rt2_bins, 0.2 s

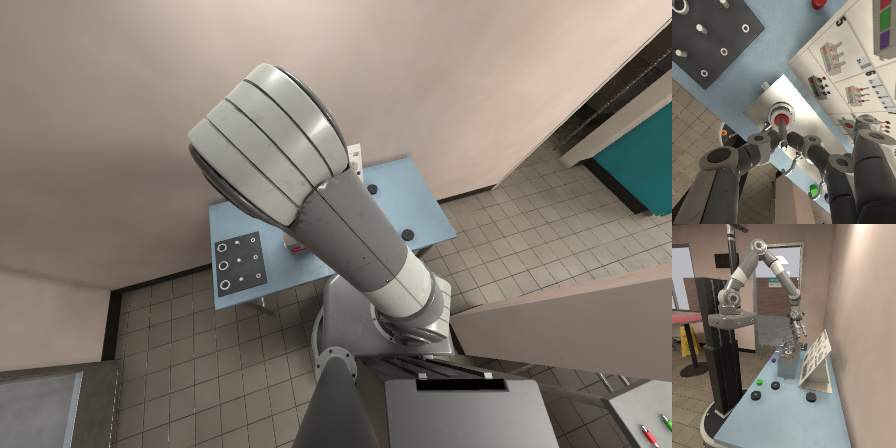R 400 310 229, 4 -2 -100, 89 -46 5, 6, tips 0 -17 175, 30 102 174, 0 13 177, -30 96 176. Base. Head 0 63. Camera 3 156 944, 45 0 -89, -1 -100 0

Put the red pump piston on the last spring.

0 128 128 124 128 128 128 255 128 128 128 128 128 128 128 128 128 128 128 128 128 128 128 128 128
